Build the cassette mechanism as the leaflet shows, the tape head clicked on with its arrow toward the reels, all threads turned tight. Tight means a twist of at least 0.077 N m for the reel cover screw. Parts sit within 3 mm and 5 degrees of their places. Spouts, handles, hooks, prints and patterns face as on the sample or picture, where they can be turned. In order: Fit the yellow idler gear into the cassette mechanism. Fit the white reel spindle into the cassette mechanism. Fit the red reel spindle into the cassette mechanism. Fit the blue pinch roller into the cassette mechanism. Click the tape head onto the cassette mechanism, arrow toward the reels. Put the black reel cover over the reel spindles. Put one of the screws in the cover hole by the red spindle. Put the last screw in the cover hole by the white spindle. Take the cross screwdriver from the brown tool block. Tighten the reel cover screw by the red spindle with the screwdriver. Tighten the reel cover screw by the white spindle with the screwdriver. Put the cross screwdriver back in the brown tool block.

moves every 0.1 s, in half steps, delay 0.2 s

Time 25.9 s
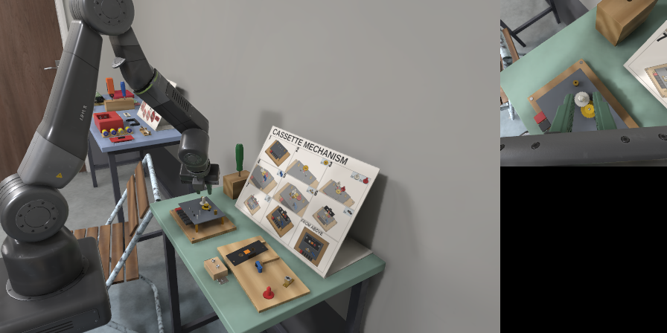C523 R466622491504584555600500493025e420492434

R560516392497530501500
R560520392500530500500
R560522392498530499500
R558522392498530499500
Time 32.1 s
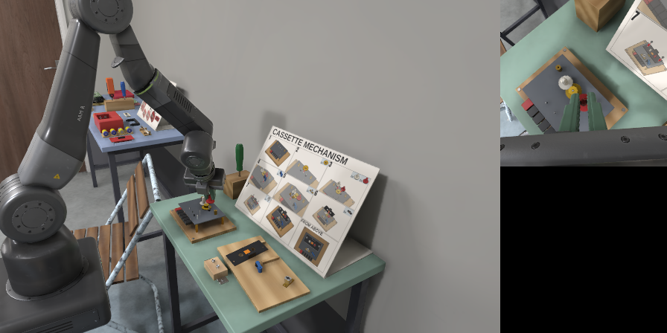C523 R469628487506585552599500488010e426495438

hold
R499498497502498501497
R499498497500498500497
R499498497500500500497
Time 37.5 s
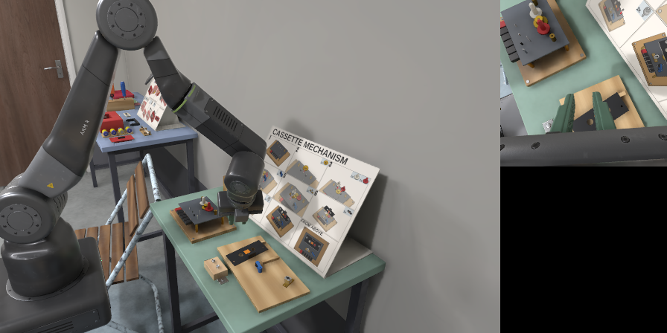C523 R496628445490585552598500518024e449503416

R543540429500486500500
R525540458498492499500
R508530484
R501514498
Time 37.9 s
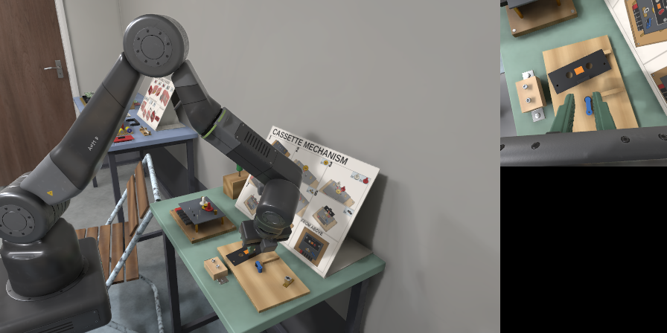C523 R507636428484585551595501530024e461513409

hold
hold
R497498501
hold
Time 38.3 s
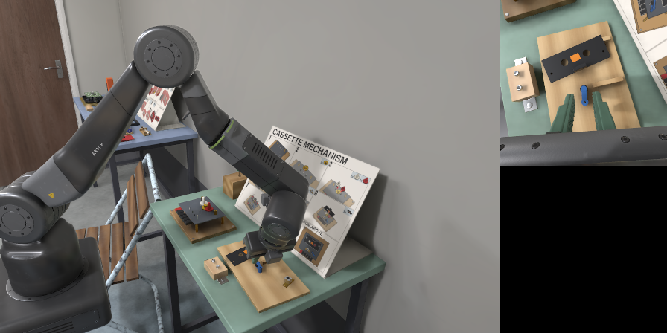C523 R508639427484585550595500530024e462514409

hold
R497498503
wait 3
R498516499
R498532499
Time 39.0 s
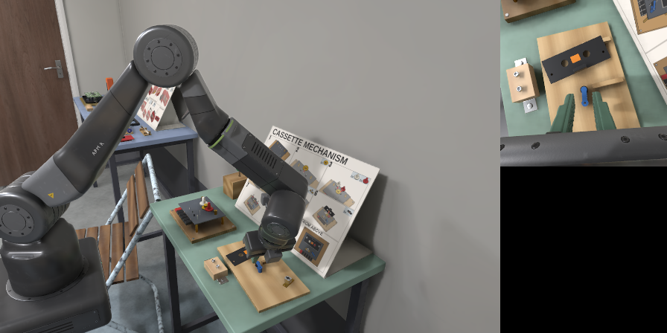C523 R508639427484585550595500530024e462514409

R499532502
R497524501
R498512499501500498500
hold
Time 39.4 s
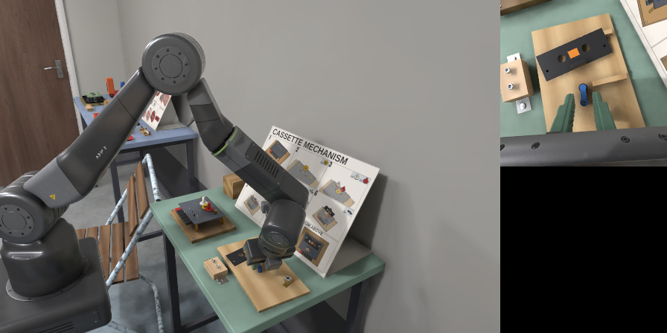C523 R508646427484585550595500530024e466518409

hold
hold
R497498501500500500483
hold
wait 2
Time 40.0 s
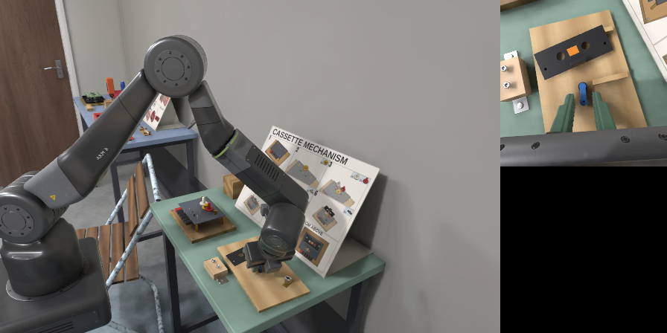C523 R508646427484585550595500530024e466518409

hold
hold
R495490502500500500497
R493470506
R476454523500502500500
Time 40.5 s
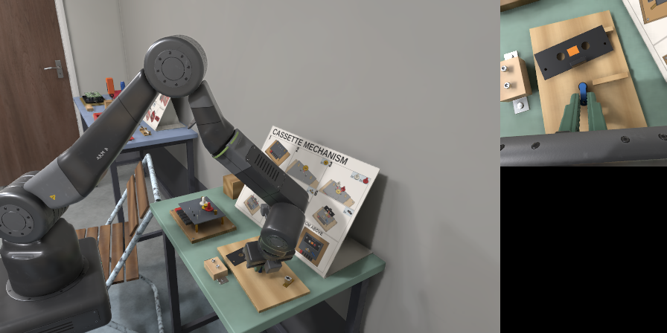C523 R507645427484585550595500530010e466518409

R451450547500504500500
R432456570500506500500
R422468579500508500500
R416478583500508500500
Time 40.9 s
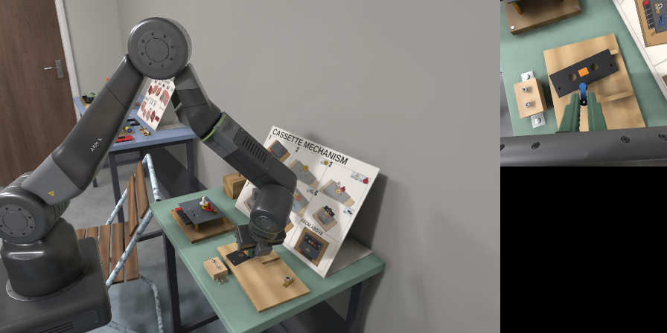C523 R499636436485585551596500528010e455508414

R413480584500508500500
R415480585500508500500
R416480583500508500500
R416484581502508501500
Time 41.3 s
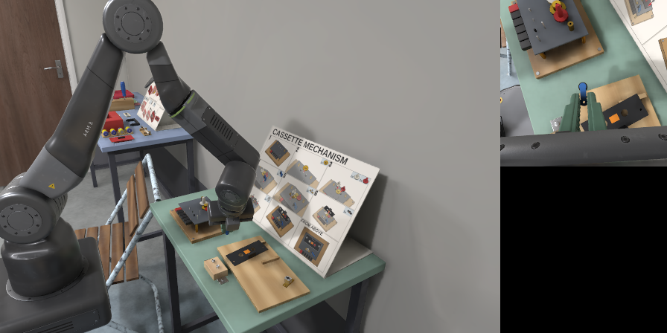C523 R481632454489585551598500521010e442499423

R417486579502506501500
R433494566500506500500
R454504544
R476508523502502501500
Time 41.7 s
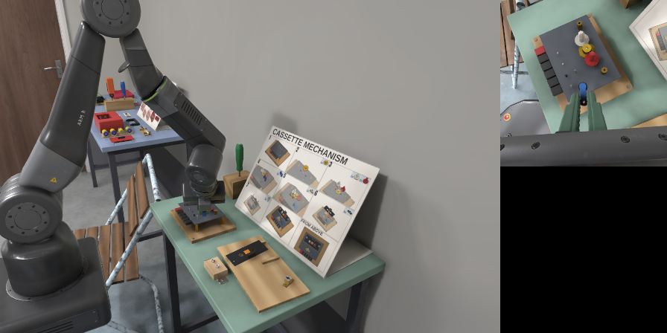C523 R464629471492585552599500516010e429494431

R491504507
hold
hold
hold
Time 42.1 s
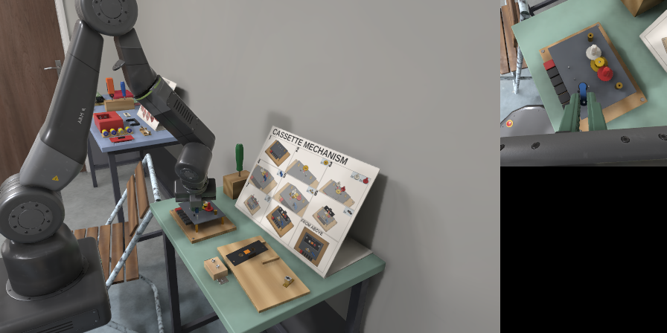C523 R461630474492585552599500515010e429495432

hold
hold
R501500498
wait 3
R498502499500498500500
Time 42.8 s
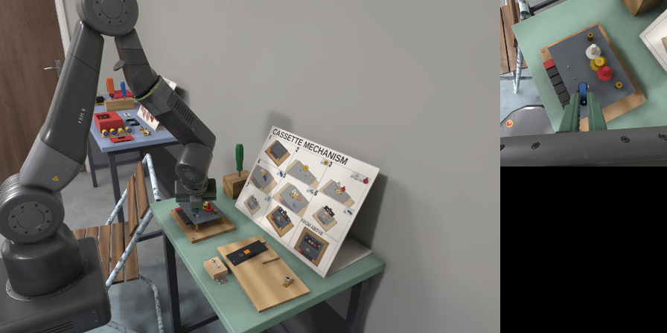C523 R461631474492585552599500515010e429495432

R497506501
R499508502
R500510500
R499510497
R498508499
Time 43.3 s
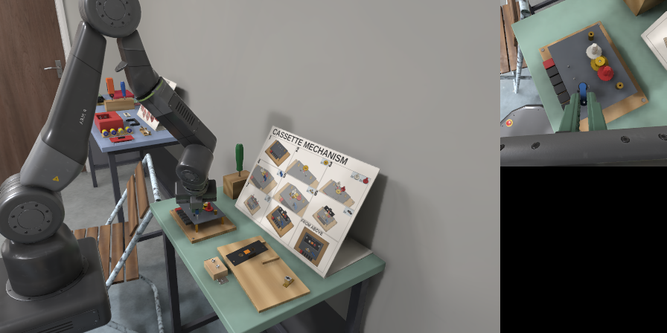C523 R461632474491585552599500516010e431496433

hold
R498500499
hold
hold
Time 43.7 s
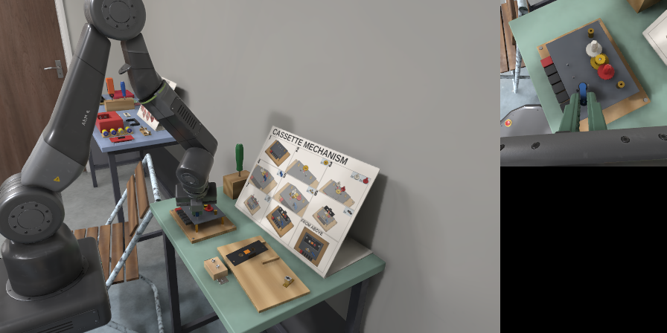C523 R461634474491585552599500516010e432497434

R498506499
R498512499
R498514499
R498512499
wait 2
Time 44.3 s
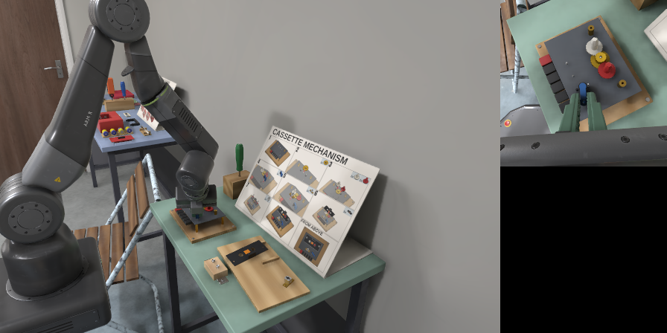C523 R461636474491585552599500516010e434498435

hold
R498500499500500500515
hold
hold
hold
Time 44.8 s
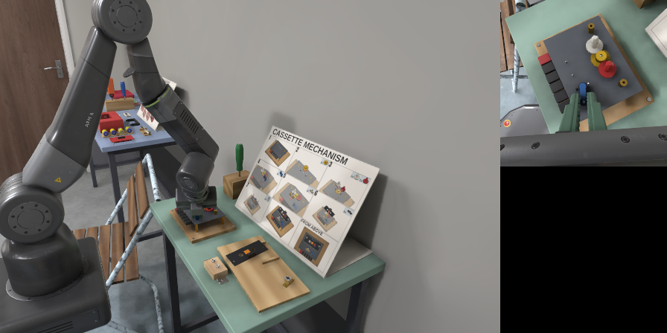C523 R461637474491585552599500516022e435498435

R501490498500496500500
R505472493498490499500
R511464483496472499500
R523468470493446497500
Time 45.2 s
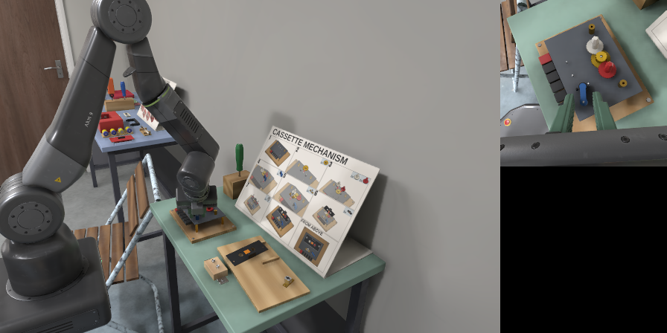C523 R462634474490585551598500519025e433497434

R534480458491428494500
R538492453490420494500
R539500451490418492500
R541504450491418490500
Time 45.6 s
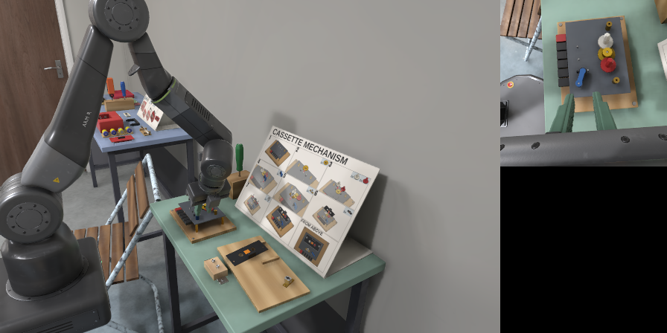C523 R468630465471589536578500563025e436499433

R543506450494418489500
R543506450494418489500
R545506451496418488500
R547506452499418487500
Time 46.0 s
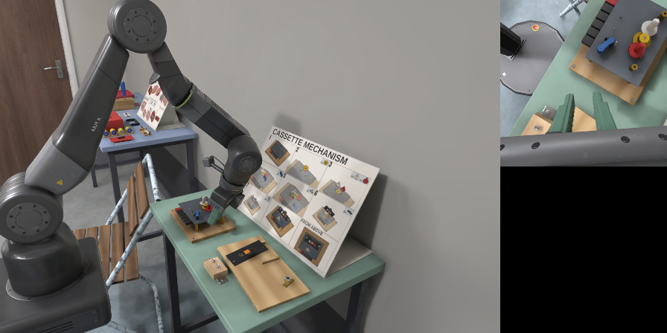C523 R478631455463592511527500596025e443504436

R549506453501418487500
R549506453503418488500
R550506455503418488500
R552506456505418487500
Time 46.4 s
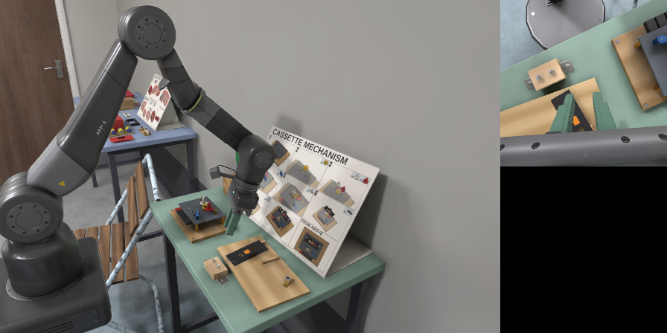C523 R489632444471595490466499594025e446506437

R551506458508418490500
R549506457510416491500
R550506460510416491500
R550504460511418494500
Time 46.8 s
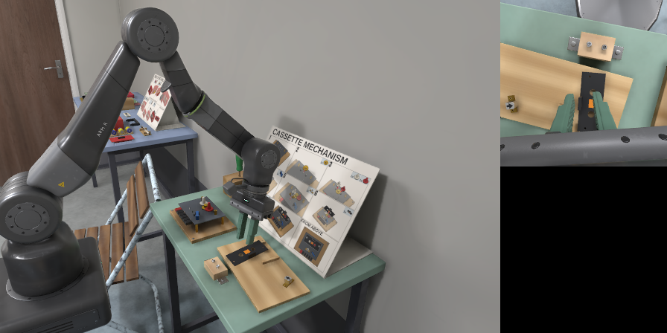C523 R500634435487598483418499557025e448507435

R550504462510418496500
R550504462512418498500
R547504463511418500500
R547504463513416501500
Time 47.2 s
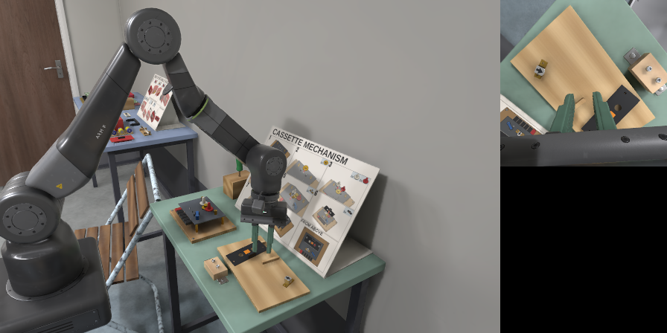C523 R512635427499599488400499499025e451507429

R544506464512418503500
R543510463509422504500
R533514470507434505500
R523516479505454504500
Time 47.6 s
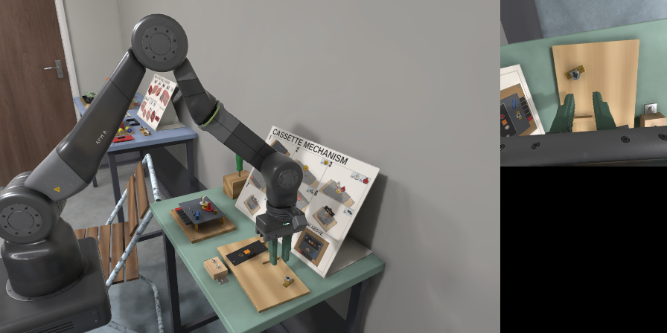C523 R522637419502600497418500442025e457511423

R511512489504474501500
R503506497502488501500
R498500499
hold
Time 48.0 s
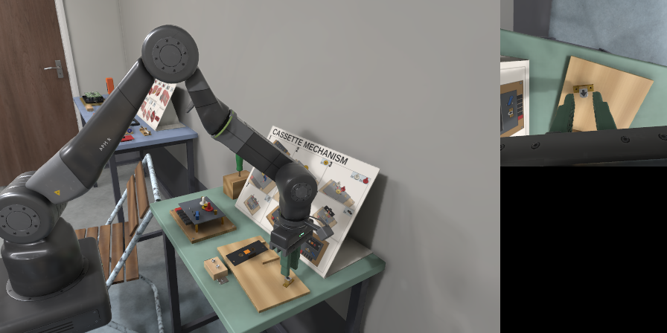C523 R525640416500600500434500425025e461514420

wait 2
R497498501
hold
R497496503
hold
R497498501
hold
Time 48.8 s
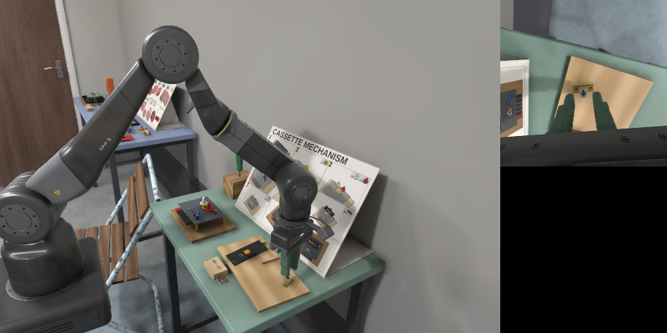C523 R525639416500600500434500425025e461514420

R498502499
R498516499
R498530499
R498532499
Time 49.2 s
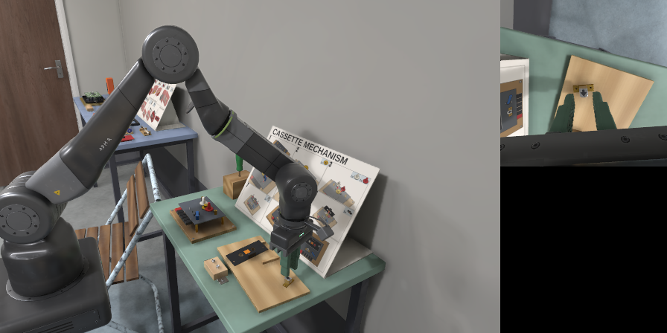C523 R525641416500600500434500425025e462515420

R498526499
hold
R497502501
hold
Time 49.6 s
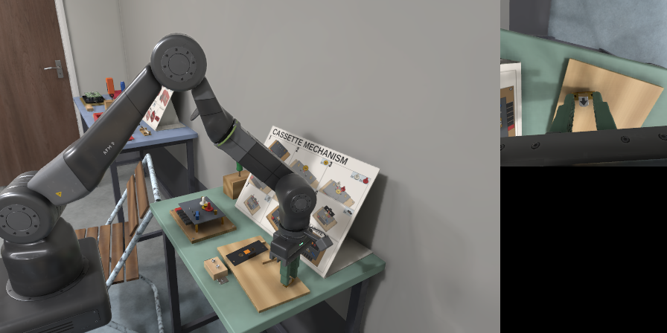C523 R525647416500600500434500425025e465518421

hold
R498498499500502500475
hold
hold
hold
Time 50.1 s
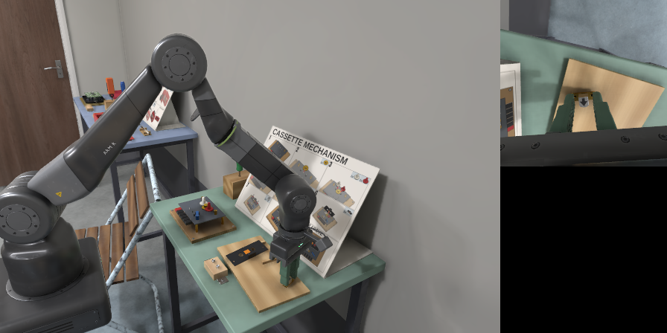C523 R525647416500600500434500425025e465518421

hold
hold
R497496503
R491484507500504500500
R481470516500512500500
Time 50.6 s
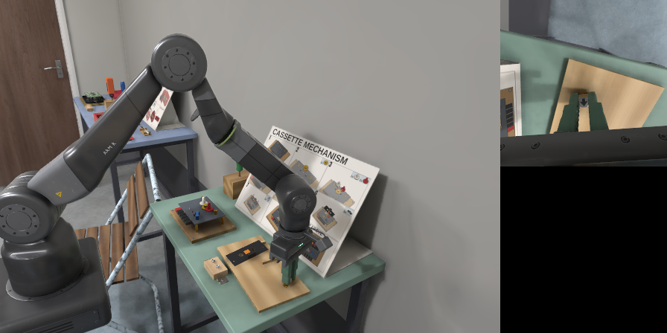C523 R525646416500600500434500425012e464518421

R459464539499530497500
R436466563498548499500
R422470577500558500500
R419476580502560501500
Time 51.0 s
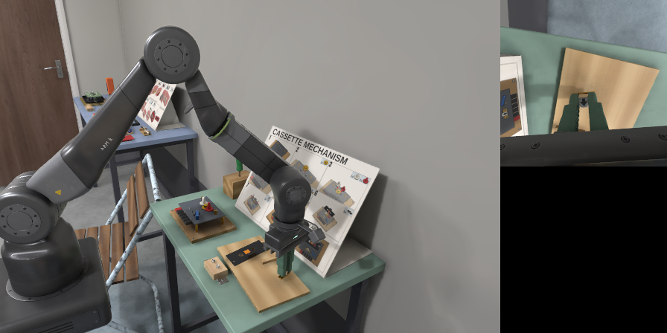C523 R519641422500600500422500437012e456511425

R417478579502562501500
R416478581500564500500
R416478581500564500500
R417480579502562501500
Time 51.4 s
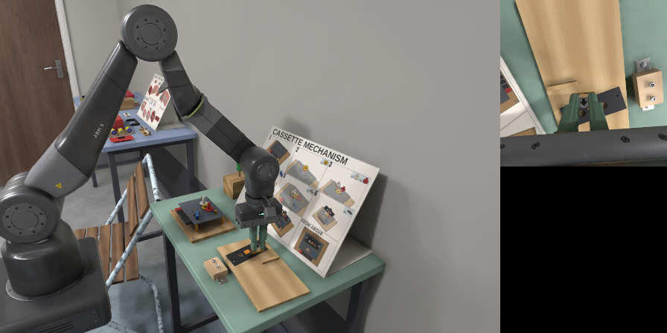C523 R502636439501600500403500477012e443503433

R417480579502562501500
R417478579501564503500
R419478580501564503500
R419478580502562501500
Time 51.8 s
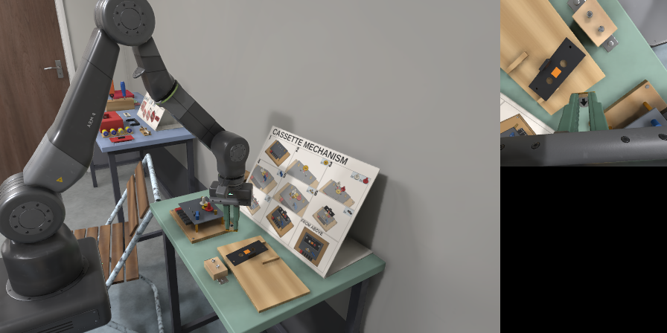C523 R484631457501600500403501524012e430498440

R417480579502562501500
R417484579502564501500
R424502573500560500500
R434520564500552500500
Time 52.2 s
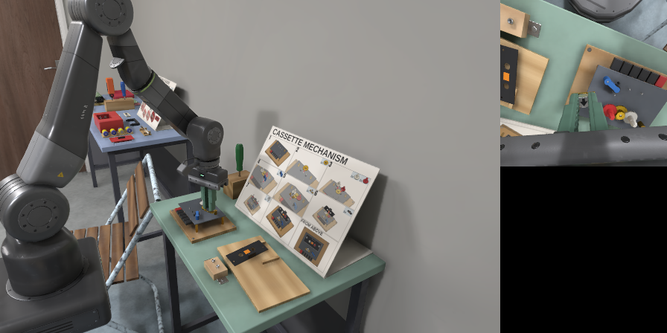C523 R466627474500600500424500565012e417494445

R460534542502532501500
R483536517502514501500
R497522501
hold
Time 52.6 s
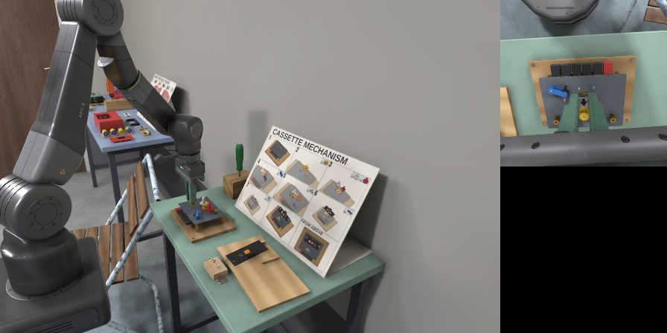C523 R455632486501600500448501585012e415497453

hold
hold
hold
hold
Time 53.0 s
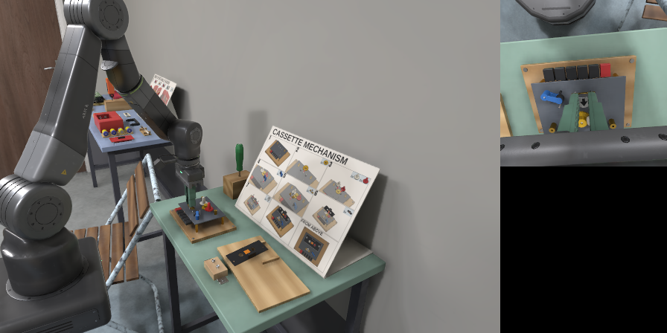C523 R455634486501600500449500586012e415498454

R501500498
R501500496
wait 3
R499502497
R497506497
R499506497
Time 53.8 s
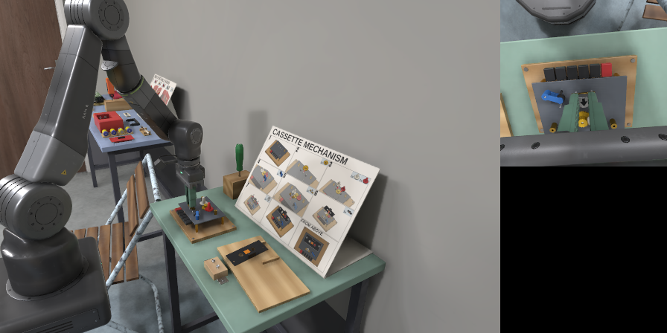C523 R455634485501600500448500586012e416498454

R498506499
R498506499
R499506497
hold
